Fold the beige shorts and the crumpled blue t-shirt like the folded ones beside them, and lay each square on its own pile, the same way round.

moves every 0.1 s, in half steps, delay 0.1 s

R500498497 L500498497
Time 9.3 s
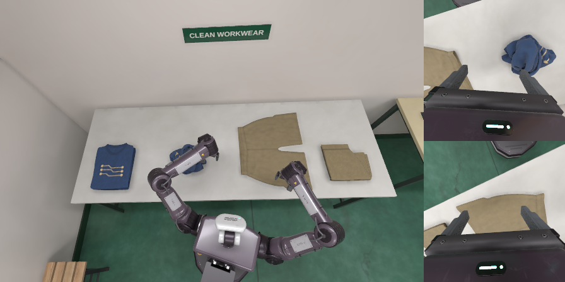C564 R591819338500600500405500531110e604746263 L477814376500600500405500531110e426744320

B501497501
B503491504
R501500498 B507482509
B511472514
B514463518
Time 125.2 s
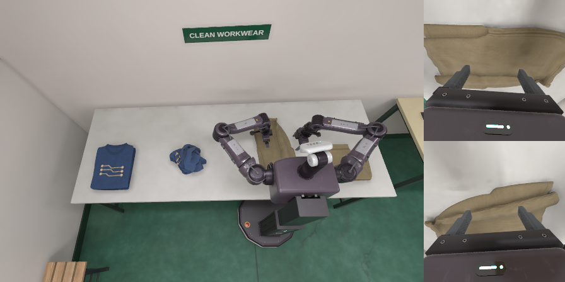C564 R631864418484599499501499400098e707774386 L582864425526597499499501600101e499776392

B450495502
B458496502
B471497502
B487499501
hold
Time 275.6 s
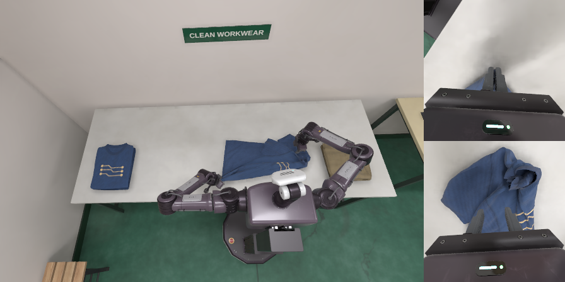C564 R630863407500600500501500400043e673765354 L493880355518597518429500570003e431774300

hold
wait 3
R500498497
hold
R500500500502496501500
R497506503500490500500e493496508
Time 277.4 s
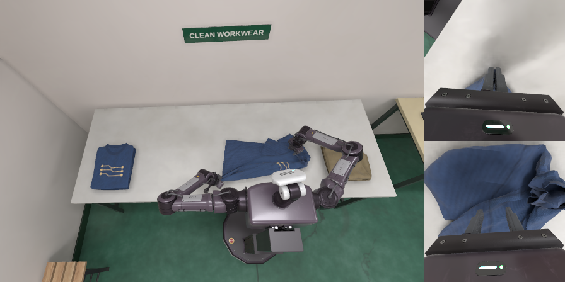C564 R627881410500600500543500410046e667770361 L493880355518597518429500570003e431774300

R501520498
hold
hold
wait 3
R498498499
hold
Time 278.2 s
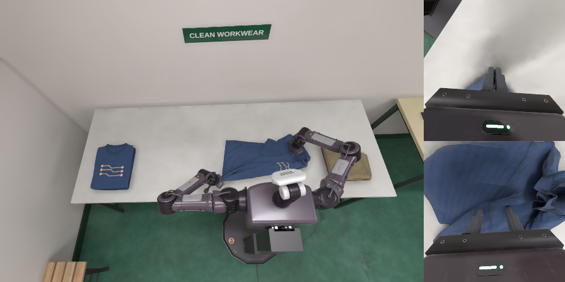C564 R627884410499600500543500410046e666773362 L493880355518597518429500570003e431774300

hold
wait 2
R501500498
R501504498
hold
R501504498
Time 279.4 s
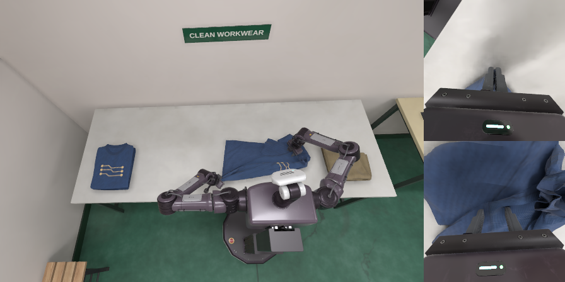C564 R627886410499600500543500410037e665774362 L493880355518597518429500570003e431774300

R501500498500500500504
R500502497
R500502497
hold
R501502498500500500496
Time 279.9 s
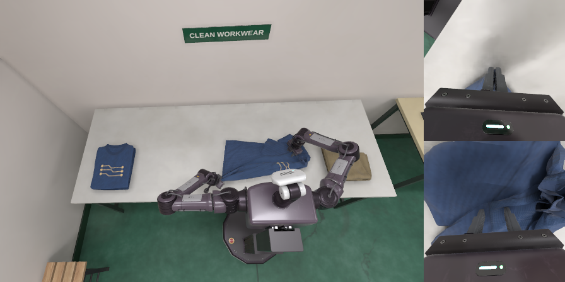C564 R627887410499600500543500410040e665774362 L493880355518597518429500570003e431774300

R501502498500500500493
R501502498
R501502498
R501504496502500501490
hold
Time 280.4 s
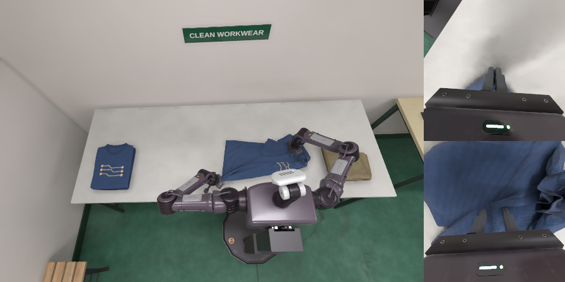C564 R627887410499600500543500410027e665774362 L493880355518597518429500570003e431774300

R503504497500500500509
hold
hold
hold
hold
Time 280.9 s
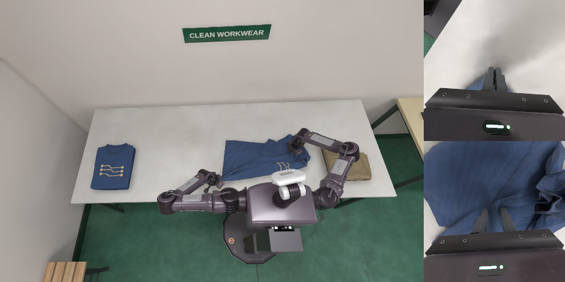C564 R627887410499600500543500410027e665774362 L493880355518597518429500570003e431774300

hold
R503504497500500500496
hold
R503504497500500500494
hold
R501504498500500500490
hold
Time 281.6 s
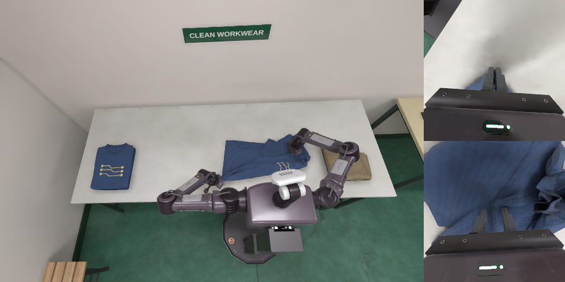C564 R627887410499600500543500410023e665774362 L493880355518597518429500570003e431774300

R503504497500500500510
hold
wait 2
R501504496500500500496
R501504496500500500492
hold
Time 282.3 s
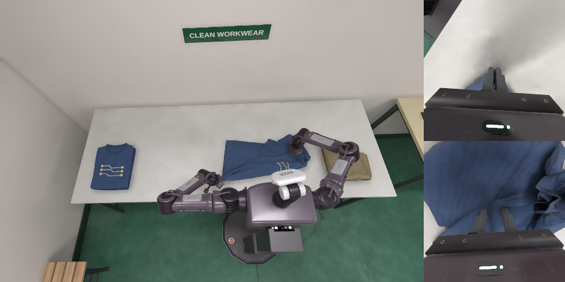C564 R627887410499600500543500410031e665774362 L493880355518597518429500570003e431774300

hold
R503506497
R501506498500500500503
R501504498
R503504497500500500497
hold
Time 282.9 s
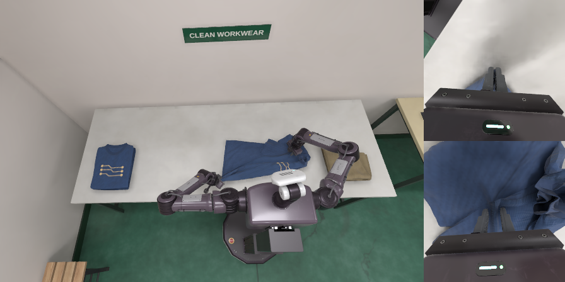C564 R627887410499600500543500410026e665774362 L493880355518597518429500570003e431774300

hold
R503504497500500500493
hold
R503506497500500500497
hold
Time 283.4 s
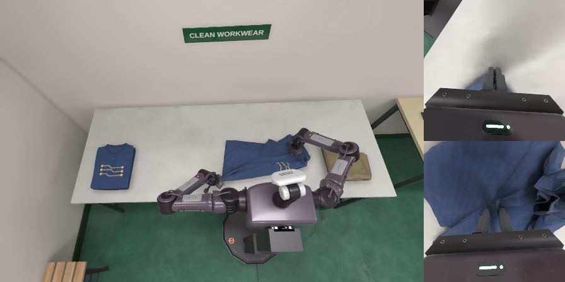C564 R627887410499600500543500410018e665774362 L493880355518597518429500570003e431774300

R503504497500500500495
hold
R503504497500500500493
R503504497500500500493
hold
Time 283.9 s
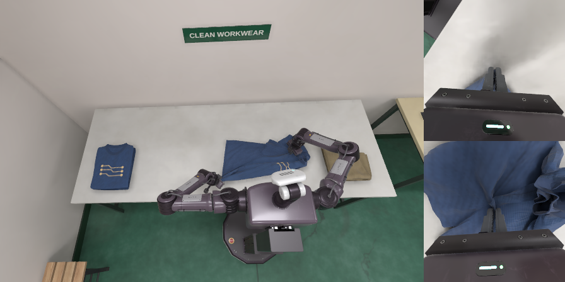C564 R627887410499600500543501410005e665774362 L493880355518597518429500570003e431774300

hold
hold
R503506497
hold
R503504497
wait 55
R505490494
R506478490500504500500
R507464485500506500500
R509452484500506500500
R510446485501508498500
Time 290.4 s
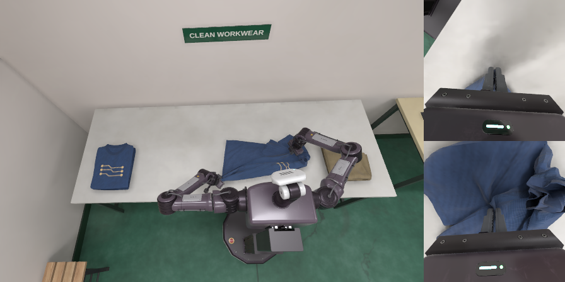C564 R628883408499600500541500409004e668772360 L493880355518597518429500570003e431774300

R509446484500508497500
R509448484498508499500
R510450485499508502500
R509458487500506500500
R506468490500504500500
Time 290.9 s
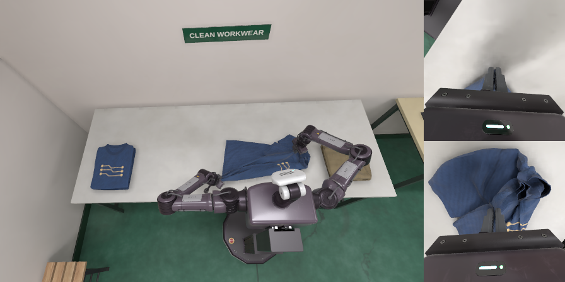C564 R630868405500600500534500406004e674767354 L493880355518597518429500570003e431774300

R502482494e497486500
Re492490506
hold
hold
hold
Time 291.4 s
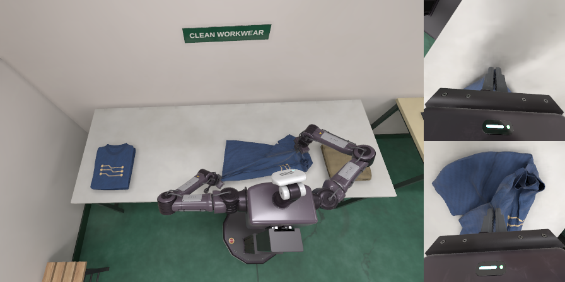C564 R631864403500600500532500405004e675764352 L493880355518597518429500570003e431774300

hold
hold
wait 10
R500510500
R497524503500498500500
R496536507
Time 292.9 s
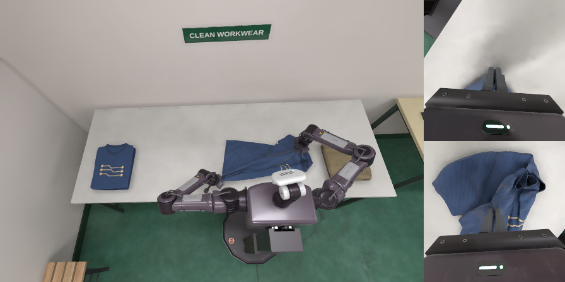C564 R631865404500600500532500405004e674764353 L493880355518597518429500570003e431774300

R494544510500496500500
R494548510500496500500
R494548510502496501500
R492548509503496500500
R492546509501496498500
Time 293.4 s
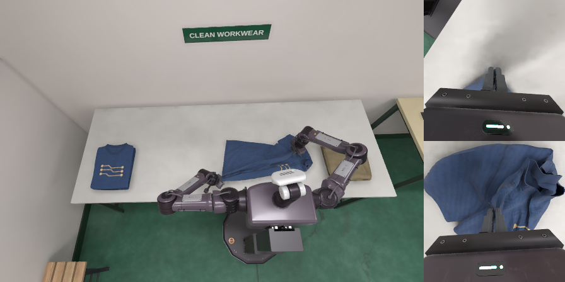C564 R629877407500600500535500406004e670770358 L493880355518597518429500570003e431774300

R495536509500496500500
R498526506
R499514502
hold
hold
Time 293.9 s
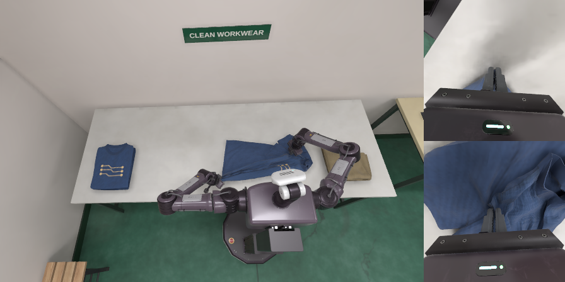C564 R628886409500600500538500407004e666775361 L493880355518597518429500570003e431774300

R501502498
hold
R501498498
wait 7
R501498498500500500505
hold
hold
